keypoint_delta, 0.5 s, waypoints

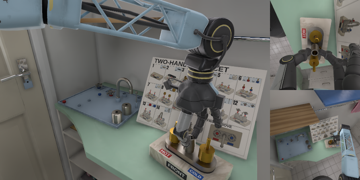R 159 318 386, 1 100 1, 75 -1 66, 21, tips 0 -24 175, 30 113 166, 0 21 177, -30 110 168. Camera 1250, 0 40 92, 100 1 0

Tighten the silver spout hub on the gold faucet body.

R499501501506499529497499469t500508497i500488507m500489496r500490505
